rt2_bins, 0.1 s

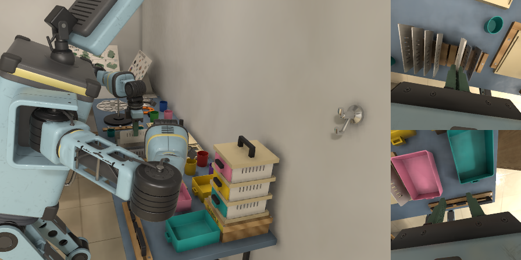R 345 -230 143, -1 0 -100, 0 -100 0, 48. L 357 272 120, -1 1 -100, -1 -100 -1, 4. Base. Camera 97 -1061 738, 35 85 -40, 93 -36 6

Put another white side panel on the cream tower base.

0 128 128 128 128 128 128 142 130 110 129 128 128 128 255 128 128 128
